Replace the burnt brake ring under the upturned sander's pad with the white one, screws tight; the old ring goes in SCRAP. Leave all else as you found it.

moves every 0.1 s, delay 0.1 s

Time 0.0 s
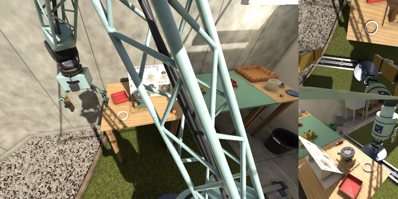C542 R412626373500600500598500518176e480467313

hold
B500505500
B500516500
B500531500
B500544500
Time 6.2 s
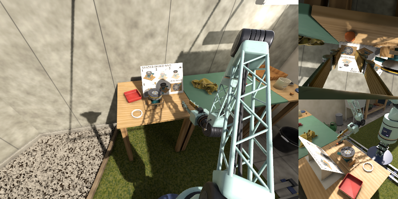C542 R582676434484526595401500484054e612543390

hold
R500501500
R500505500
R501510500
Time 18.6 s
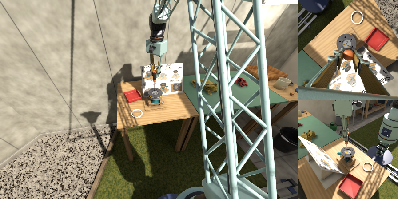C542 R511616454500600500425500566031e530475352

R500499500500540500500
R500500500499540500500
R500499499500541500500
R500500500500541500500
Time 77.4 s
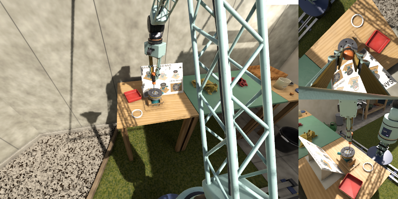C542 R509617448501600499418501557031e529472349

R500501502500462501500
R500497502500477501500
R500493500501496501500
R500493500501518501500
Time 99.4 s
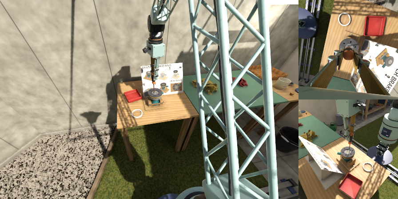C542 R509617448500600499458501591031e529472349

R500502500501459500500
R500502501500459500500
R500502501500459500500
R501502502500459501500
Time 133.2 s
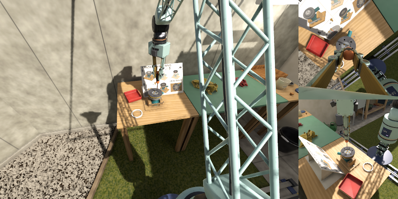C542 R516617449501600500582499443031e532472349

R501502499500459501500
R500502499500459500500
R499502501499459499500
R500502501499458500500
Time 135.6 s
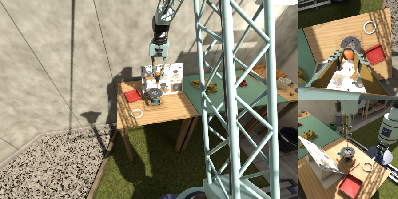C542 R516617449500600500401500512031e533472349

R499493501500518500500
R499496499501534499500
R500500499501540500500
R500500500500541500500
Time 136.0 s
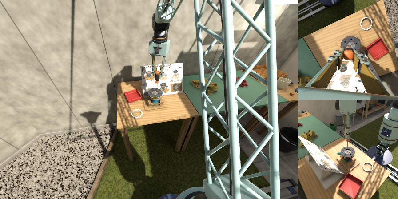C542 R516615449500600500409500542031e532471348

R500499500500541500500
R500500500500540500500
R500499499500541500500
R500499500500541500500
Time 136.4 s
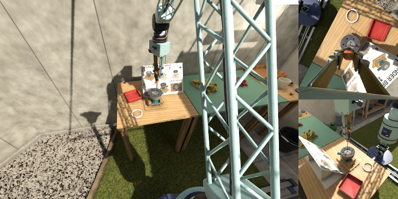C542 R516615449500600500449500586031e533471348

R499500500500541500500
R500500500500541500500
R500499500500541500500
R500500501500541500500
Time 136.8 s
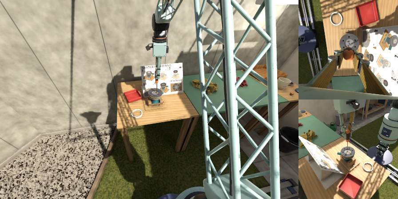C542 R516615449500600500508500600031e532471348

R500500501500540500500
R500500500500541500500
R500499500500541500500
R500500500500541500500
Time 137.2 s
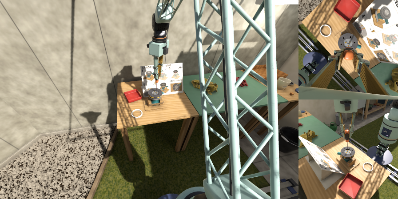C542 R516615449500600500564500577031e532471349

R500500500500541500500
R500500500500541500500
R500500501500541500500
R500500501500541500500
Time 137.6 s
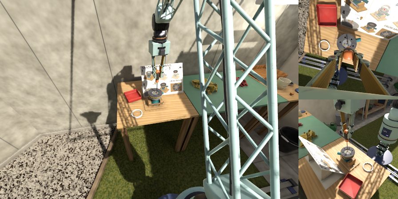C542 R516615450500600500596500526031e532471349

R500500500500541500500
R500499500500541500500
R501500500500541500500
R501500500500541500500
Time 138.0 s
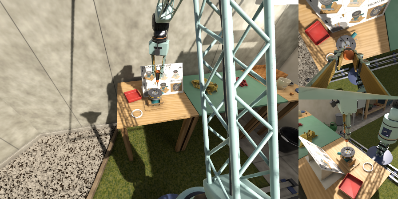C542 R516615450500600500594500466031e532472349

R500500500500541500500
R500500500500541500500
R500500500500541500500
R500500499500541500500
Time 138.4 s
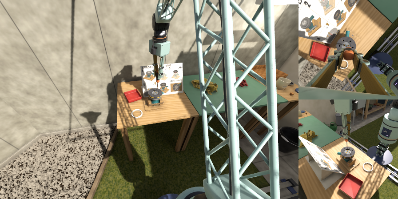C542 R516615450500600500557500418031e533472349

R500499498501540500500
R500500498501541500500
R500499500500541500500
R500499501500536500500
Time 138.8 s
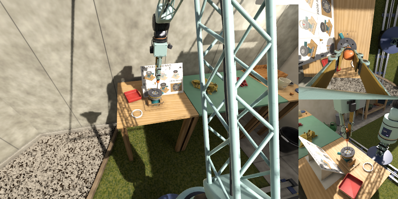C542 R516615449500600500500500400031e533471348

R500500501499520500500
R500500500500506500500
hold
hold
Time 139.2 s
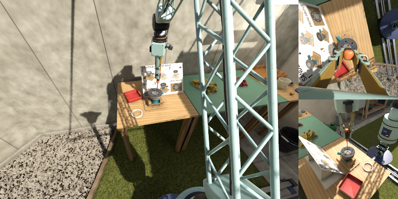C542 R516615449500600500474500403031e533471349

R500502500500501500500
R500506500
R500507500
R500505500500497500500
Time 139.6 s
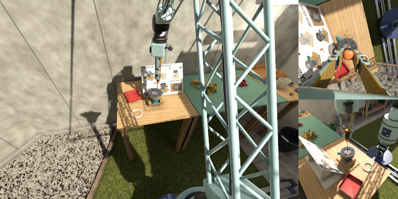C542 R516616449500600500473500404031e533472349

R500503500500483500500
R500502500500468500500
R500502500500460500500
R499502499500458500500
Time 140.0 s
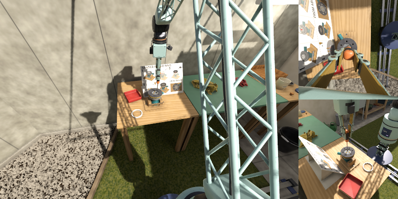C542 R516617450500600500504500400031e532472350

R499502500500458500500
R500502500500458500500
R501502500500458501500
R501502499500459501500
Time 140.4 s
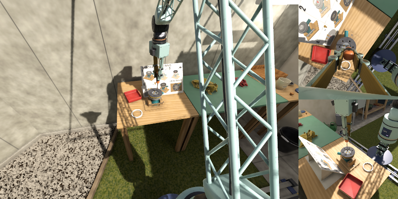C542 R516617449500600500561500421031e532472349

R500502500500459500500
R498502500500458499500
R500502500500458500500
R500502499500458500500
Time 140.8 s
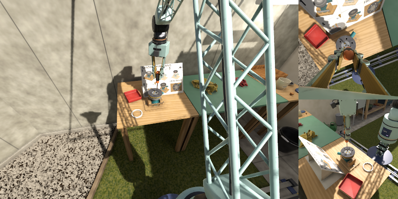C542 R516617449501600500596499470031e532472349

R501502500500458501500
R500502500500458500500
R500502501499458500500
R500502500500458500500
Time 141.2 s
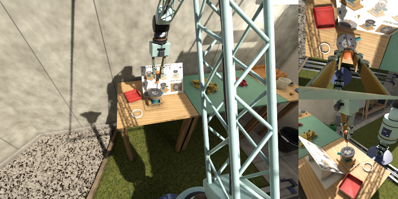C542 R516617449500600500595500531031e533472349

R500502500500459500500
R500502500500459500500
R500502500500458500500
R500502500500458500500
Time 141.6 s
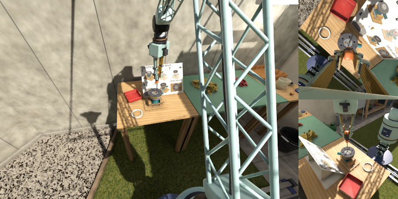C542 R516617450500600499560500580031e533472350

R500502499501458500500
R500502500500459500500
R500502500500459500500
R500502500500458500500
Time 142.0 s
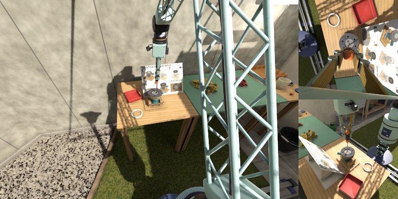C542 R516617450500600500503500600031e533472350

R499502500500458500500
R500502500500458500500
R500502500500458500500
R501502500500459501500
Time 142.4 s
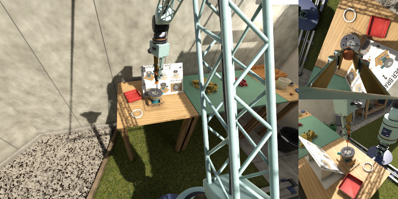C542 R516617450500600500445501583031e532472350

R499502500500459500500
R499502500500458500500
R499502499501458500500
R501501500500462501500
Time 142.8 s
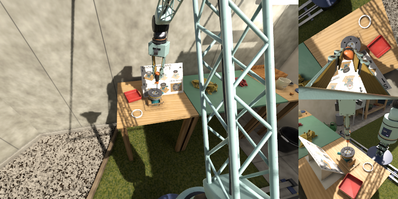C542 R516617449501600500407501537031e532472350

R501497500500477501500
R499493500500496500500
R499492499501518500500
R500497501500533500500
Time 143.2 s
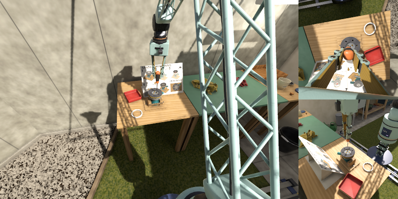C542 R516615449500600500401500515031e533472349

R500500500500540500500
R500500500500541500500
R500499500500540500500
R500499501500540500500
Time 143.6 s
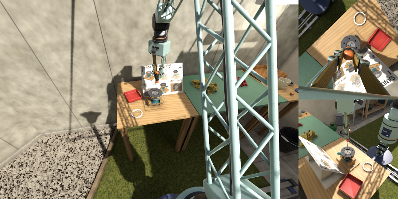C542 R516615449500600500426500567031e533471348

R500500501499541500500
R500500500500541500500
R500500500500541500500
R500500500500540500500
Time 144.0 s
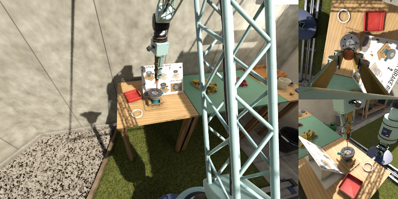C542 R516615449500600500478500597031e533471349

R500500500500541500500
R500500500500541500500
R500499500500541500500
R500499500500541500500
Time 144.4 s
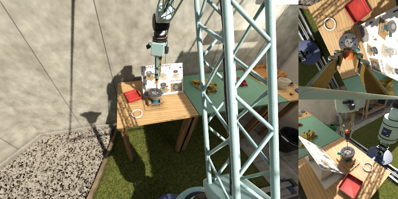C542 R516615450500600500538500593031e533471349

R500500500500541500500
R500500500500541500500
R500500500500541500500
R500500500500541500500
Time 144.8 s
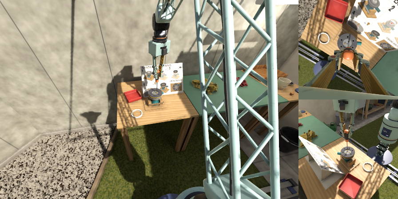C542 R516615450500600500584500554031e533471348

R500500500500541500500
R500500500500541500500
R500500500500541500500
R500499500500541500500
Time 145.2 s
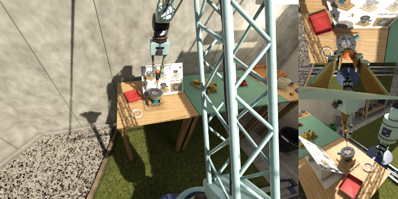C542 R516615449500600500600500496031e533471348

R500499500500541500500
R500500500500541500500
R500500500500541500500
R500500500500541500500
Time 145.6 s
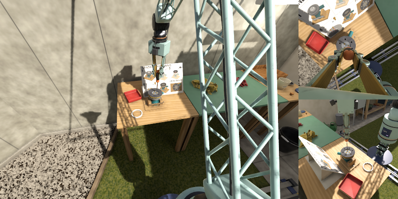C542 R516615450500600500579500439031e533471349

R500500500500541500500
R500500500500541500500
R500500500500541500500
R500499500500541500500
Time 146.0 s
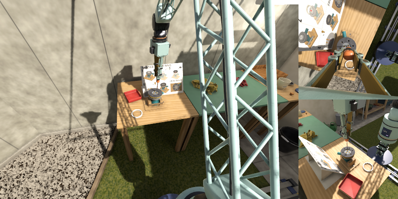C542 R516615450500600500530500405031e533471349

R500500500500540500500
R501500500500536500500
R501500500500521500500
hold
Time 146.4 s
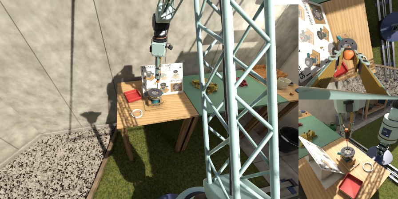C542 R516615450500600500476500403031e533472349

hold
R500503499
R499506499
R499507499501501500500
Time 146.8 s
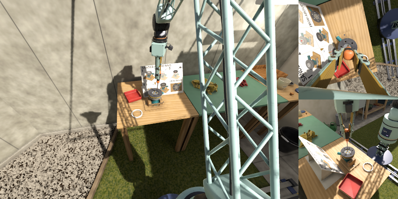C542 R516616449500600500474500403031e533472349

R500504500500498500500
R500502499500483500500
R501502501499468501500
R501502499500460501500
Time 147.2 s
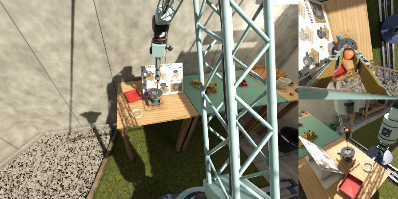C542 R516617449500600500490500401031e532472349

R500502500500458500500
R498502500500458499500
R498502501499459499500
R500502501499458500500
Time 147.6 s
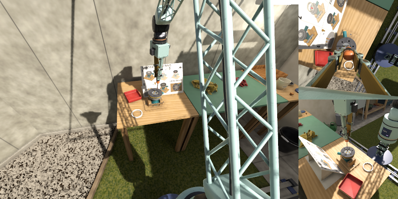C542 R516617449501600500549500413031e532472349

R501502499500458501500
R501502499500459501500
R500502500500459500500
R500502501499458500500
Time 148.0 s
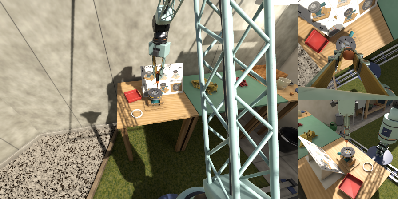C542 R516617449500600500590500456031e533472349

R500502500500458500500
R500502500500459500500
R499502500500459500500
R500502500500459500500
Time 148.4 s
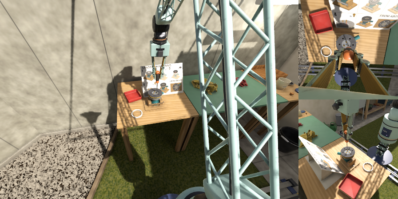C542 R516617450500600500599500516031e533472349

R500502500500458500500
R500502500500458500500
R500502501499459500500
R500502500500459500500
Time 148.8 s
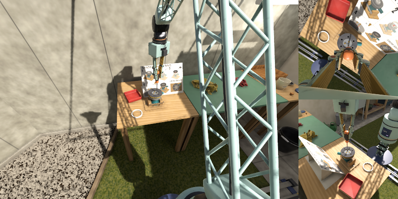C542 R516617450500600500571500570031e532472349

R501502498501459501500
R500502500500459500500
R500502501499459500500
R499502501499458499500
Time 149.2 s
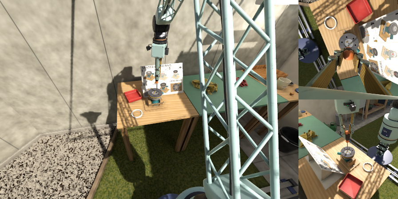C542 R516617450500600500518500598031e533472349

R500502500500458500500
R500502498501459500500
R500502500500459500500
R500502500500459500500
